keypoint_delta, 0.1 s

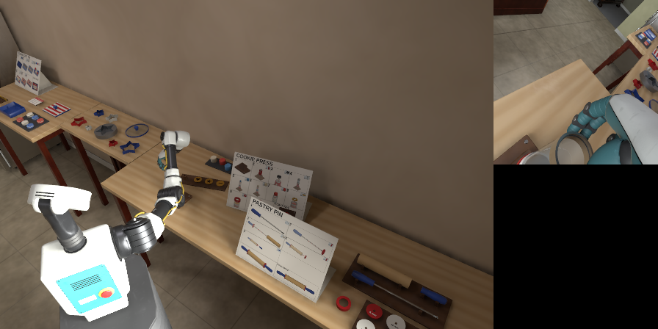R -475 1155 1380, 0 100 0, -95 0 30, 45, tips 15 16 124, 24 76 125, 6 77 125, -10 40 64, -21 40 57. Base. Camera 1380, -4 64 77, 100 6 0

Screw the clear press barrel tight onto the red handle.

R500505501484501499517501498t504541486i498478495m499478493r500500497l500500499 B500500500
